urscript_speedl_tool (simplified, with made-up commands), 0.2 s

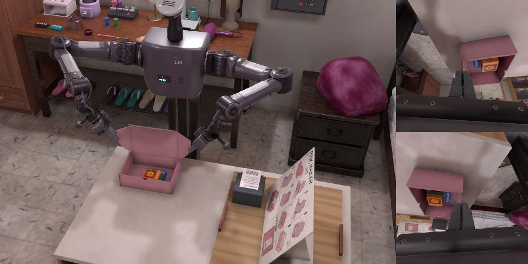R -345 1299 1557, 59 80 -4, -4 7 100, 2. L -15 1298 1486, -55 81 22, -46 -7 -89, 2. Base. Camera 1450, 1 63 78, 100 -1 0

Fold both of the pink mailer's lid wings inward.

right: speedl(in_tool([-0.013, -0.070, 0.006, -0.54, 0.10, -1.18]), a=5)
right: rq_move(255)
left: speedl(in_tool([-0.026, 0.116, 0.017, 0.99, 0.18, 1.78]), a=5)
left: rq_move(255)
set_base([0.000, 0.000, 0.00])
